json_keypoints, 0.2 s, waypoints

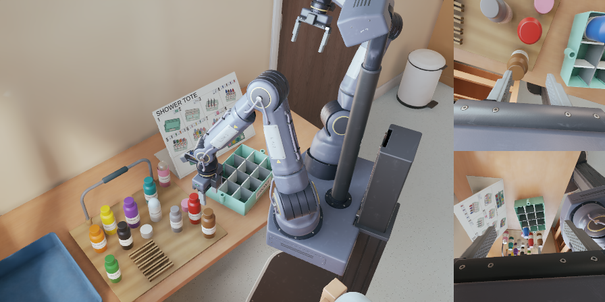R 279 -443 470, 8 38 -92, -98 21 0, 110. L 370 182 189, 0 -1 -100, -13 -99 1, 55. Base. Camera -168 1067 1412, 33 -63 -70, -89 -46 0
{"right": {"points": [269.8, -487.9, 581.2, 342.7, -456.2, 470.2, 215.5, -429.2, 470.5]}, "left": {"points": [369.9, 182.9, 308.6, 364.9, 145.3, 188.8, 374.5, 219.4, 188.4]}, "base": [0.0, 0.0, 0.000]}

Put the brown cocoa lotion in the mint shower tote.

{"right": {"points": [269.6, -487.5, 581.3, 342.6, -456.0, 470.4, 215.5, -428.9, 470.6]}, "left": {"points": [360.1, 207.8, 307.2, 355.2, 170.8, 187.2, 364.6, 244.9, 187.2]}}
